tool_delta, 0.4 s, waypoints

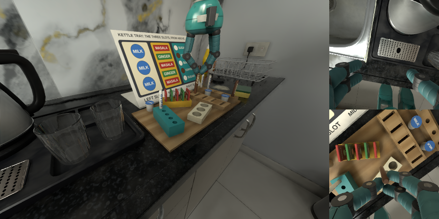R 105 58 349, 8 99 8, 99 -9 9, 0, tips 0 -8 145, 12 12 147, -12 5 145. L -349 -7 20, 0 100 1, 66 -1 75, 70, tips 0 44 146, 12 -42 147, -12 -42 147. Base. Head -38 30. Camera 212, 0 50 87, 100 0 0

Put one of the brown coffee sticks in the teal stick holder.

R448395492497496541501t500503499i500495499m500500500 L500500500500500500501t500500500i500500500m500500500 B500500500 E500500
